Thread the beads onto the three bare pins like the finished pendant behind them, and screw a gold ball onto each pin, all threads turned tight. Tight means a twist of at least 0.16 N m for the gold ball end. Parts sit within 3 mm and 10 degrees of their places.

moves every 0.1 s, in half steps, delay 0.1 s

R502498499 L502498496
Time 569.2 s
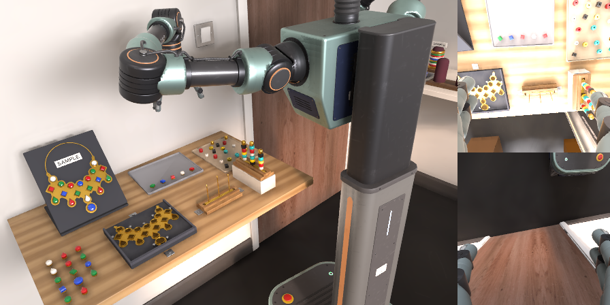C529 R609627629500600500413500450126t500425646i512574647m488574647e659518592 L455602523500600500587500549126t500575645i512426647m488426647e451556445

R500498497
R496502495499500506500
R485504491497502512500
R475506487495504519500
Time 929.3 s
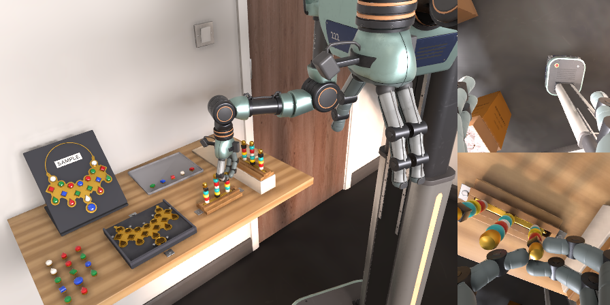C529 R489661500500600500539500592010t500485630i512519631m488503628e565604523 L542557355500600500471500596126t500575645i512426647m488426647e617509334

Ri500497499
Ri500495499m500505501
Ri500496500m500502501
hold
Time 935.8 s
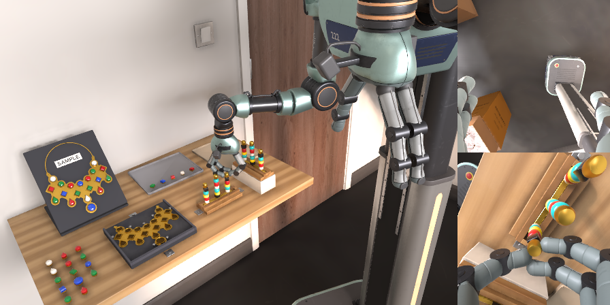C529 R489660503500600500404500528002t500489630i512515632m488500627e565604526 L542557355500600500471500596126t500575645i512426647m488426647e617509334

Rt500493500i500507499m500512501
Rt500495500i500505499m500513502
Ri500502499m500511502
Ri500498500
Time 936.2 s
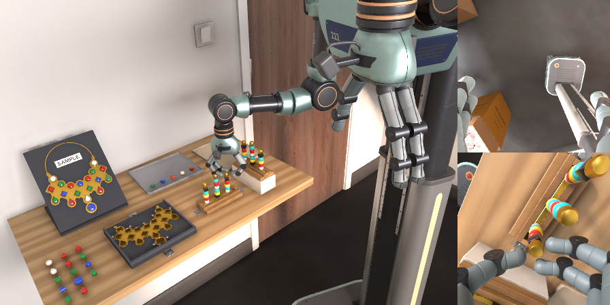C529 R489661503500600500404500528017t500482630i512521631m488512629e565604526 L542557355500600500471500596126t500575645i512426647m488426647e617509334

Ri500496500m500503501
R501498502500516500500
R500498500500542500500
R498498501500546500500m500501500
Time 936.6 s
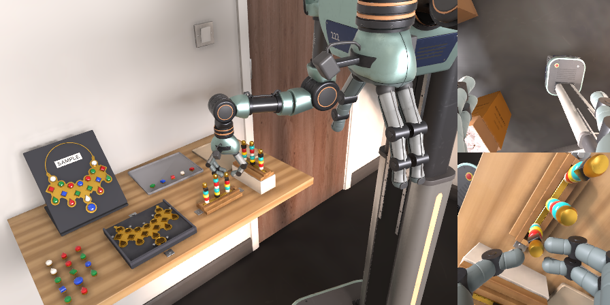C529 R489661503500600500405500532018t500482630i512518631m488516630e565604526 L542557355500600500471500596126t500575645i512426647m488426647e617509334

R498500501500524500500
hold
R501498502
hold
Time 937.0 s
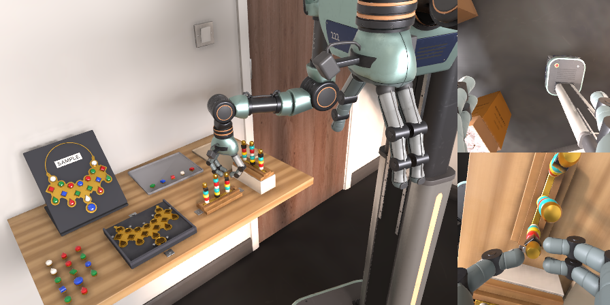C529 R488661503500600500414500551018t500482630i512517630m488517630e564604526 L542557355500600500471500596126t500575645i512426647m488426647e617509334

hold
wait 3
R503498500
hold
hold
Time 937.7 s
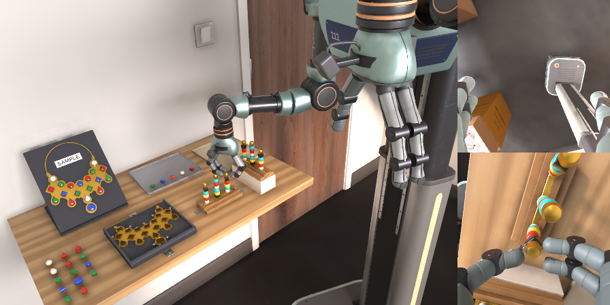C529 R488660502500600500414500551018t500482630i512517630m488517630e564604526 L542557355500600500471500596126t500575645i512426647m488426647e617509334

R501500502
hold
R500500503498500501500
hold
R501498502
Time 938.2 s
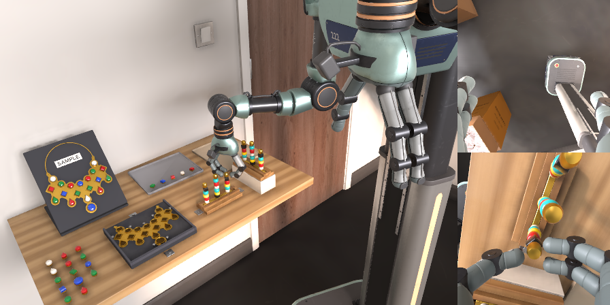C529 R488661502500600500414500551018t500482630i512517630m488517630e565604526 L542557355500600500471500596126t500575645i512426647m488426647e617509334

Rt500504500i500496500m500496500
Rt500505500i500495500m500495500
Ri500495500
Rt500504500i500495500m500495500
Rt500498500i500500499m500495500
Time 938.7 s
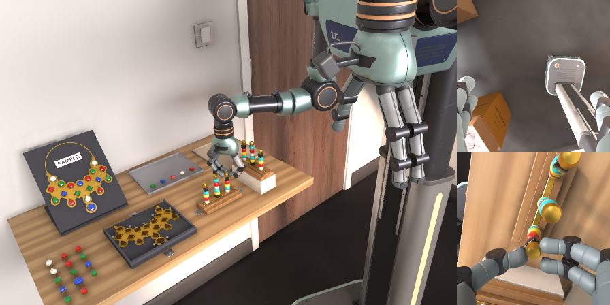C529 R488661502500600500414500551010t500486630i512514631m488513630e565604526 L542557355500600500471500596126t500575645i512426647m488426647e617509334

Ri500501499m500495500
Rm500495500
Rt500501499m500498500
Rt500507496i500495498m500497497
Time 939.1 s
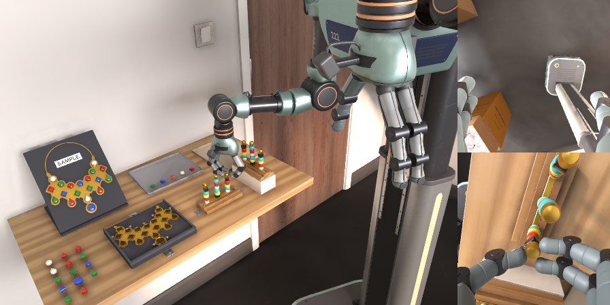C529 R488661502500600500414500551009t500484630i512514630m488507630e565604526 L542557355500600500471500596126t500575645i512426647m488426647e617509334

Rt500513493i500490496m500493495
Rt500516490i500486493m500490493
Rt500514491
Rt500514491i500484492m500494498
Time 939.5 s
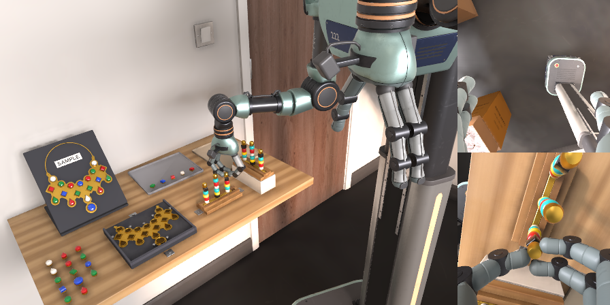C529 R488660502500600500414500551002t500488629i512514631m488501626e565604526 L542557355500600500471500596126t500575645i512426647m488426647e617509334

Rt500514490i500482491
Rt500515490
Rm500495497
hold
R501500502500502500500t500515490i500481490
R503500500500516500500
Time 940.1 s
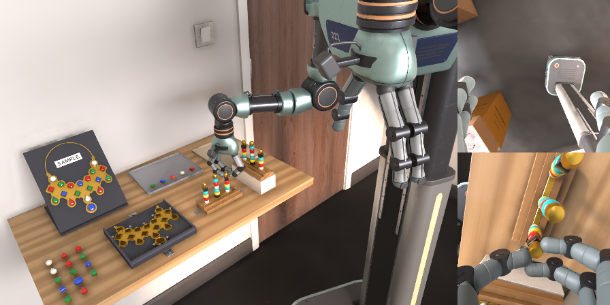C529 R488660502500600500414500551000t500489629i512515631m488498626e565604526 L542557355500600500471500596126t500575645i512426647m488426647e617509334

R504500499499532498500
R504500499499538498500
R503500500500536500500i500480489m500495497
R501500502500524500500
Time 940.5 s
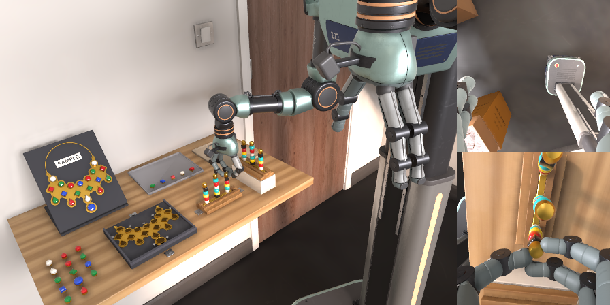C529 R489660502500600500427500568000t500490629i512515631m488498626e565604525 L542557355500600500471500596126t500575645i512426647m488426647e617509334

hold
hold
hold
R501500502500516500500
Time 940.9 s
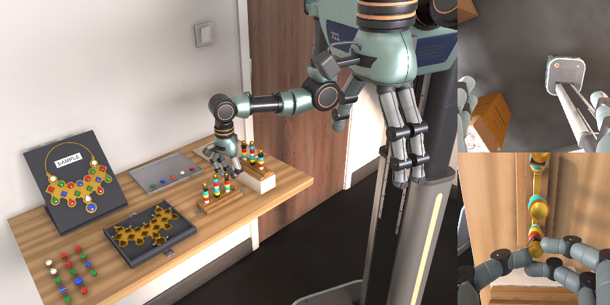C529 R489660502500600500432500573000t500490629i512515631m488498626e565604525 L542557355500600500471500596126t500575645i512426647m488426647e617509334

R501500502500534500500
R502500499500540500500
R502500499500538500500
R501500502500524500500
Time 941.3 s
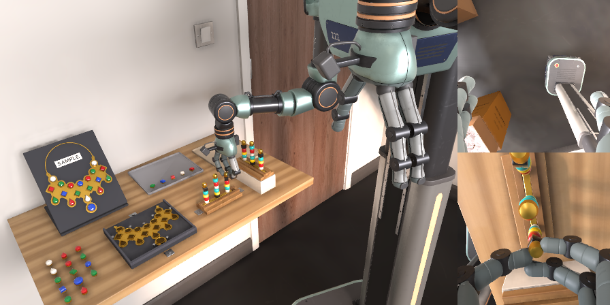C529 R489660501500600500453500588000t500490629i512515632m488498626e565604525 L542557355500600500471500596126t500575645i512426647m488426647e617509334

R501500502
hold
hold
hold
R501500502500518500500
